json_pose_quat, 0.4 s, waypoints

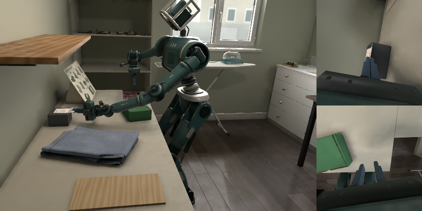R 306 -197 163, 0 1 -100, 0 -100 -1, 28. L 727 46 79, 83 -55 -10, -9 6 -99, 0. Base. Camera 758 1478 600, -34 -88 -33, -94 35 4
{"right": {"position": [0.306, -0.197, 0.163], "rotation": [0.003, -1.000, -0.002, 0.000], "gripper": 0.028}, "left": {"position": [0.727, 0.046, 0.079], "rotation": [0.316, -0.351, 0.655, -0.591], "gripper": 0.000}, "base": [0.000, 0.000, 0.000]}

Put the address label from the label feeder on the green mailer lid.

{"left": {"position": [0.716, 0.048, 0.137], "rotation": [0.316, -0.351, 0.658, -0.587]}}
